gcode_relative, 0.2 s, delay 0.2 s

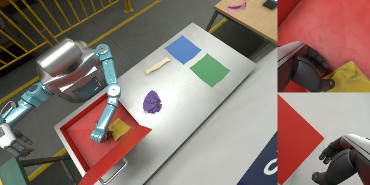R 443 -316 448, 47 2 -88, 88 4 47, 33, tips 15 23 124, 21 70 125, 4 71 126. L 529 -70 45, -2 57 -82, -2 82 57, 28, tips 15 -25 124, 21 -69 125, 4 -69 125. Base. Camera 755 77 1039, -33 21 -92, 62 78 -4

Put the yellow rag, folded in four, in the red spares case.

T1 G91 G1 X0.0 Y0.0 Z0.0 A0.0 B0.0 C0.0 S32.4
T2 G91 G1 X-1.9 Y-6.4 Z15.4 A-2.7 B-0.1 C0.0 S50.8
T2 M100 (thumb) 0.0 9.5 0.0
T2 M100 (index) 0.0 -9.5 0.0
T2 M100 (middle) 0.0 -9.6 0.0
